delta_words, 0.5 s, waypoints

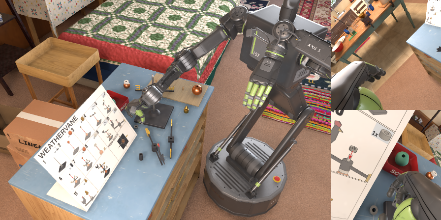R -150 1004 988, -1 100 -4, -76 2 65, 19, tips 17 23 106, 17 70 108, 6 43 75, -10 40 66, -21 39 60. L 299 669 777, 0 100 0, 59 0 81, 96, tips 15 12 123, 21 -106 124, 4 -106 125, -13 -107 122, -28 -104 102. Base. Camera 1059, -1 69 72, 100 1 0

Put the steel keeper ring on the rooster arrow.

R down 12 away 1 cw 4 tipright 1 close 2t500501500i500499499m500500499r500500501l500500501 L right 0 tipaway 0 B500500500
